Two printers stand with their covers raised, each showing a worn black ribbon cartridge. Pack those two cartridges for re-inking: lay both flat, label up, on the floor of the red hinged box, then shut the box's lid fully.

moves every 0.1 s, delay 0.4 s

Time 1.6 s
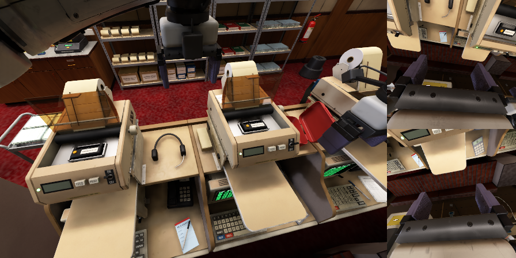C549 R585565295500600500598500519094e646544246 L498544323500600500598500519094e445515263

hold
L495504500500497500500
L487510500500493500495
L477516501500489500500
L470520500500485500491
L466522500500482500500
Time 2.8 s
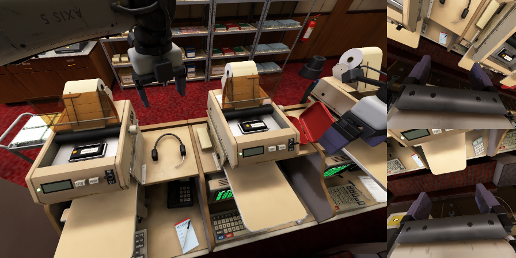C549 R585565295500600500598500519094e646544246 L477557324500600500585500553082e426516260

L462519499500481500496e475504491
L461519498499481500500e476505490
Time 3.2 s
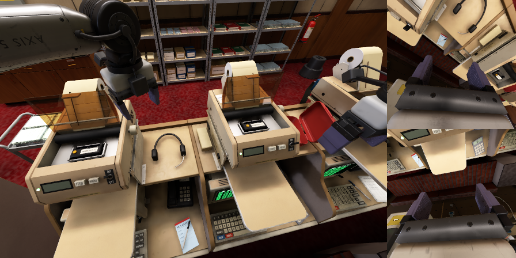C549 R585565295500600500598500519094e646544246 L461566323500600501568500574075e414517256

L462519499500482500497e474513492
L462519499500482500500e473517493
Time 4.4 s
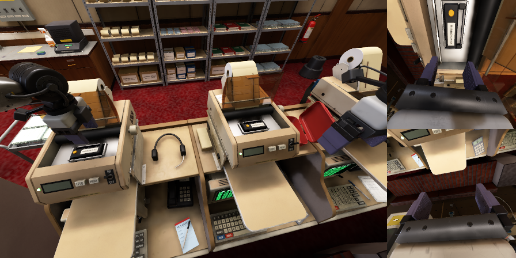C549 R585565295500600500598500519094e646544246 L412592321500600500492500600055e383535245

L496505500
hold
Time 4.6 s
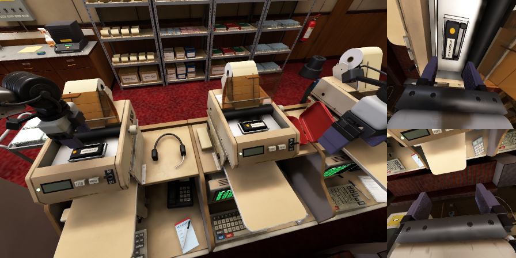C549 R585565295500600500598500519094e646544246 L405597320500600500482500598055e379539244

hold
L499502499
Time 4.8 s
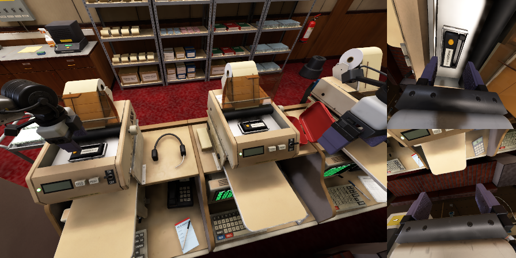C549 R585566295500600500598500519094e646544246 L402600320500600500481501598055e378542243

L493510498
L488518497500500501500
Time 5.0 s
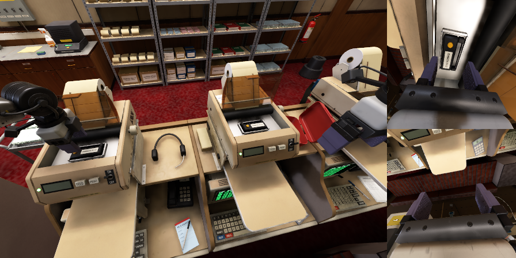C549 R585566295500600500598500519094e646544246 L402600320500600500481500598055e378543243

L489522497
L493521498
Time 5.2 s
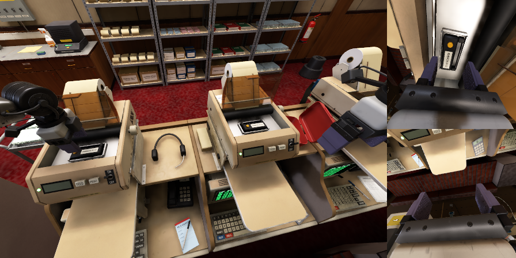C549 R585566295500600500598500519094e646544246 L402600320500600500481500598055e377543243

L497518499
L499515500
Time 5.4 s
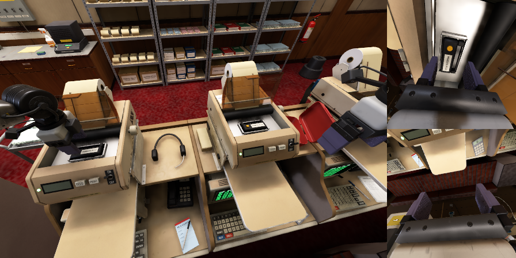C549 R585566295500600500598500519094e646544246 L399604320500600500481500598055e376544242

L500509500
hold
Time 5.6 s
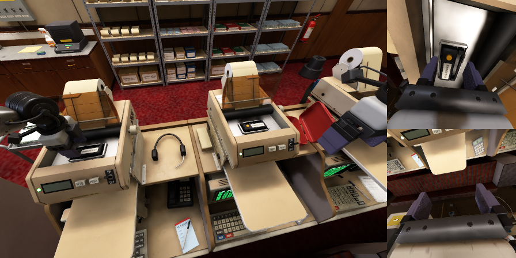C549 R585566295500600500598500519094e646544246 L398609319500600500481500598055e375547242

hold
L500500500500500500484
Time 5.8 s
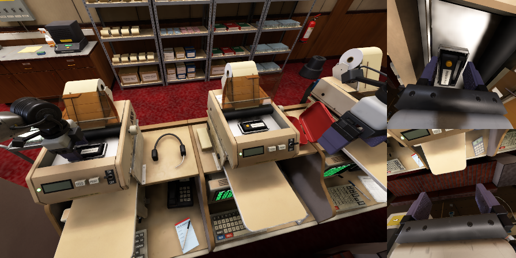C549 R585566295500600500598500519094e646544246 L398612319499600500481500598055e375548243

hold
hold
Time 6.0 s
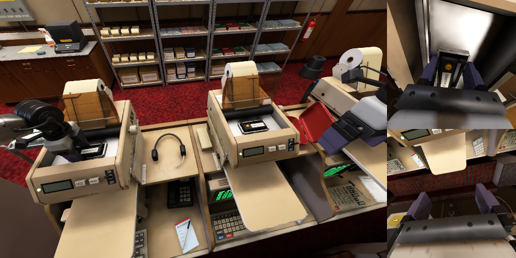C549 R585566295500600500598500519094e646544246 L398613319499600500481500598055e375548243

hold
hold
hold
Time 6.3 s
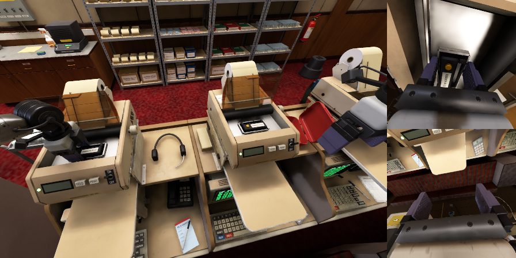C549 R585566295500600500598500519094e646544246 L398613319499600500481500598054e375548243

hold
hold
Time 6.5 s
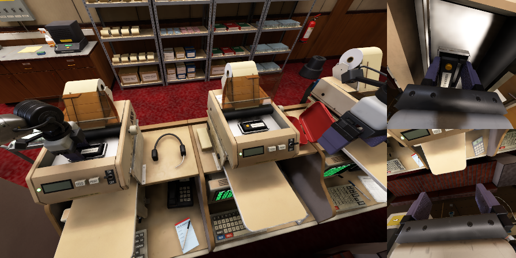C549 R585566295500600500598500519094e646544246 L398613319499600500481500598045e375548243

L500491500
L500481501500500499500
L499468501
L499460501e503483494
L500460500e505481495
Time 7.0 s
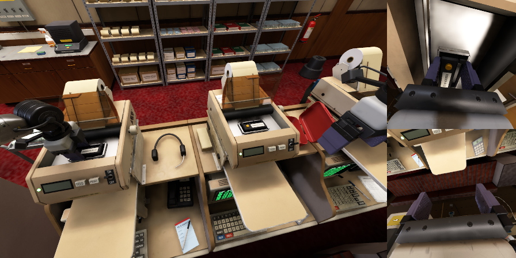C549 R585566295500600500598500519094e646544246 L398612319499600500481500598045e375548243

L500464500
L500472500
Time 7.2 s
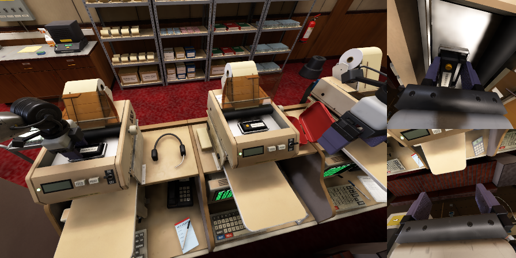C549 R585566295500600500598500519094e646544247 L398608319500600500481500598045e375546242

L500481500
L500490500
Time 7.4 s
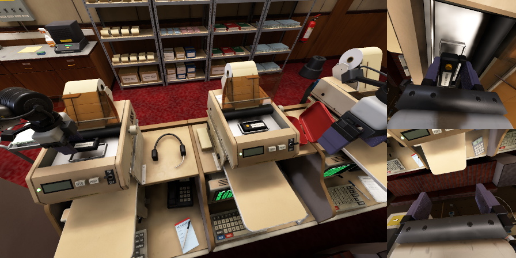C549 R585565295500600500598500519094e646544246 L397598319500600500481500598045e376542241

hold
hold
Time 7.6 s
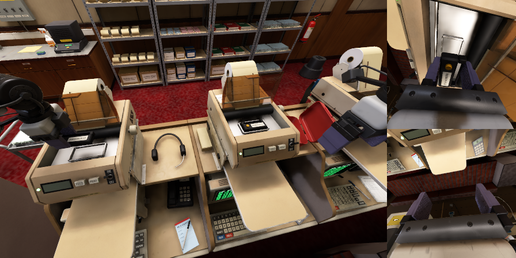C549 R585565295500600500598500519094e646544246 L397591319500600500481500598045e377539240

hold
B500499500
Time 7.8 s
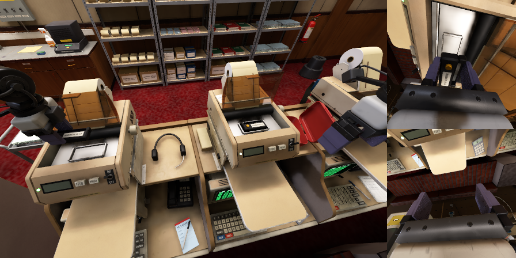C549 R585565295500600500598500519094e646544246 L397587319500600500481500598045e377538240

B500495500
B500490500
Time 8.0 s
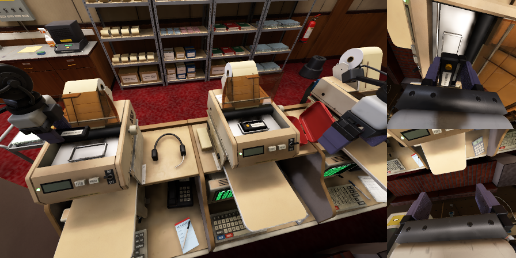C549 R585565295500600500598500519094e645544246 L397587319500600500481500598045e377538240

B500484500
B500479500
B500473500
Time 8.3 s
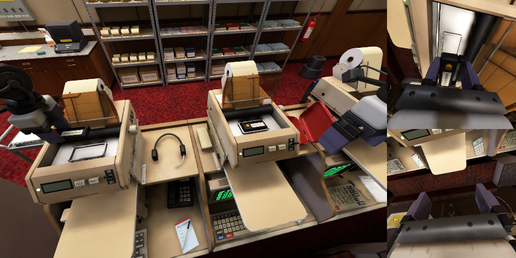C549 R585565295500600500598500519094e646543247 L397587319500600500481500598045e378538240

B500468500
B500463501
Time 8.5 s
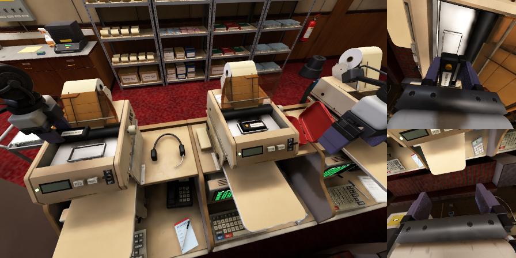C549 R585565295500600500598500519094e647543247 L397587319500600500481500598045e378538240

B500459501
B500454500
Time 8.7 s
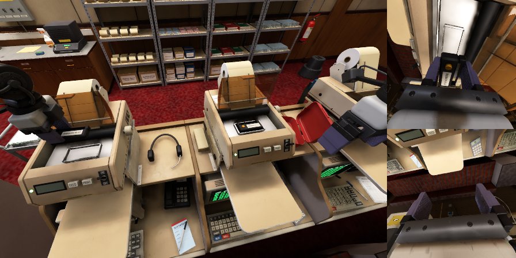C549 R585565295500600500598500519094e647543247 L397587319500600500481500598045e379538240

B500450500
B500446500
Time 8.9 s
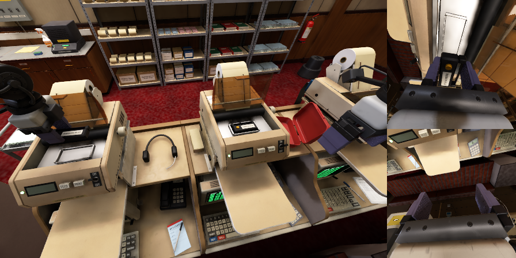C549 R585565295500600500598500519094e648543247 L397587319500600500481500598045e379538240

B500442500
B500439501
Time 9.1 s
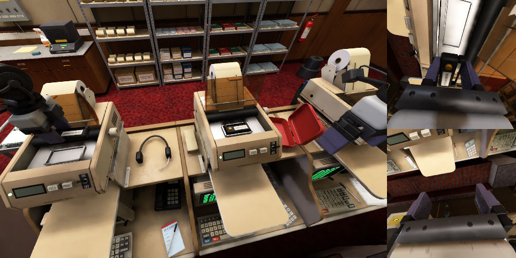C549 R585565295500600500598500519094e648543247 L397587319500600500481500598045e380538241

B500436501
B500433501
